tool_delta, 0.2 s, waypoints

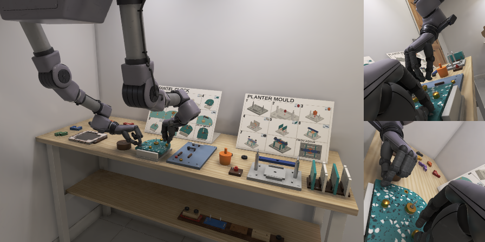R -59 430 1133, -13 98 16, -57 -21 79, 5, tips 15 36 124, 21 56 125, 5 57 125, -11 40 66, -27 38 60. L -188 457 1135, 60 76 -25, -80 59 -12, 0, tips 11 -46 119, 20 -47 123, 5 -44 65, -12 -42 58, -28 -40 53. Base. Camera 511, 1 28 96, 100 -2 0

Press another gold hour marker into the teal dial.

R500500502500500500495t500504500i500495500m500495500r500500500l500500501 L500500500t502506502i501495503m500499498r500500498l500500499 B500500500
